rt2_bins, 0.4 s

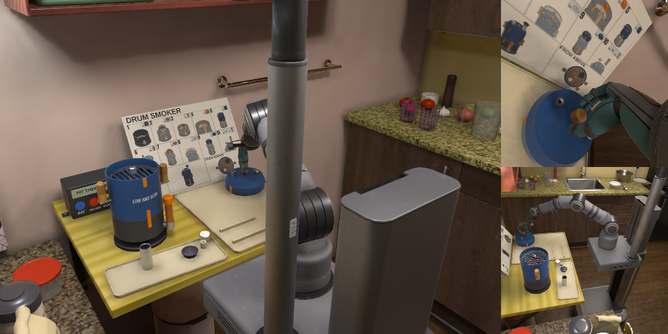R 626 -235 84, -1 0 -100, 92 -39 -1, 35, tips 13 15 105, 20 63 106, 6 62 106. Base. Camera -489 519 718, 74 -52 -43, -57 -82 0

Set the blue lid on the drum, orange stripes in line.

0 128 128 127 128 128 128 199 128 133 128 128 122 128 128 122 128 128 128 128
